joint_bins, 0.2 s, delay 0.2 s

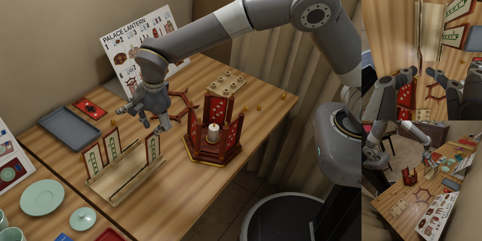R joints -17 36 -14 87 -11 63 15, 686 61 203, 8 -5 -100, 86 -50 9, 20, tips 0 -23 176, 30 119 162, 0 20 178, -30 125 157. Torso joints 756. Base. Camera 488 806 969, 10 -71 -69, -99 -15 2

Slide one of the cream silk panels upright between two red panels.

129 131 129 130 130 122 129 21 128 131 128 128 129 127 128 125 128 128 128 128 128 128 128 128
